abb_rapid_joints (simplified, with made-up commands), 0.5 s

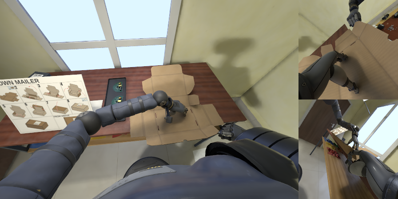R joints -42 30 47 81 123 -96 -109, 185 -455 801, 36 49 -79, 47 64 61, 0, tips 33 78 95, 29 109 121, 5 40 64, -10 37 58, -22 37 54. L joints 56 -8 -86 80 63 -53 -13, 354 -254 834, 1 -4 -100, 11 99 -4, 96, tips 15 12 123, 21 -106 124, 4 -106 125, -13 -107 122, -28 -104 102. Torso joints 706. Base. Head -16 54. Camera 117 -17 1408, 57 -16 -81, -28 -96 0
T_ROB_R: MoveAbsJ [-42.4,29.9,47.0,81.0,123.2,-95.9,-109.1], v10, fine, tool0;
T_ROB_R: g_MoveTo 0.0;
T_ROB_R: Set_thumb [32.9,78.1,94.7];
T_ROB_R: Set_index [28.8,109.2,121.2];
T_ROB_R: Set_middle [5.5,39.9,64.2];
T_ROB_R: Set_ring [-10.0,37.5,58.5];
T_ROB_R: Set_little [-22.1,37.3,54.3];
T_ROB_L: MoveAbsJ [56.4,-7.6,-86.4,79.7,63.3,-53.2,-13.0], v10, fine, tool0;
T_ROB_L: g_MoveTo 96.0;
T_ROB_L: Set_thumb [15.1,12.4,122.9];
T_ROB_L: Set_index [21.1,-105.8,124.2];
T_ROB_L: Set_middle [4.3,-105.8,125.0];
T_ROB_L: Set_ring [-12.5,-106.9,121.6];
T_ROB_L: Set_little [-28.1,-104.4,102.2];
Set_torso [706.2];
Set_base [0.0,0.0,0.0];
Set_head [-16.1,54.1];

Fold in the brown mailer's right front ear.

T_ROB_R: MoveAbsJ [-38.0,36.7,43.4,87.0,124.0,-97.7,-101.5], v150, fine, tool0;
T_ROB_R: Set_thumb [32.9,77.9,94.4];
T_ROB_R: Set_index [28.6,109.6,121.1];
T_ROB_R: Set_middle [5.5,40.0,64.3];
T_ROB_R: Set_ring [-10.0,37.4,58.8];
T_ROB_R: Set_little [-21.5,37.5,54.5];
T_ROB_L: MoveAbsJ [55.8,-8.7,-87.4,76.9,63.8,-53.5,-14.1], v30, fine, tool0;
T_ROB_L: Set_thumb [15.0,6.9,124.8];
T_ROB_L: Set_index [21.1,-105.6,124.2];
T_ROB_L: Set_middle [3.3,-112.8,125.6];
Set_torso [705.1];
